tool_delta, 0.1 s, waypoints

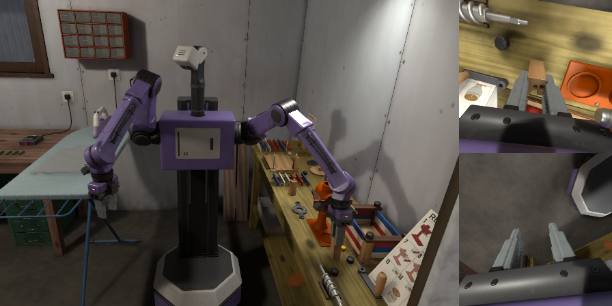R -404 599 907, 0 100 0, 33 0 94, 44. L 412 686 896, 1 98 -20, -7 20 98, 26. Base. Camera 760, 1 38 93, 100 -4 0

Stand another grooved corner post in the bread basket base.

R500500500500500499500 L500499494500500502474 B500500500
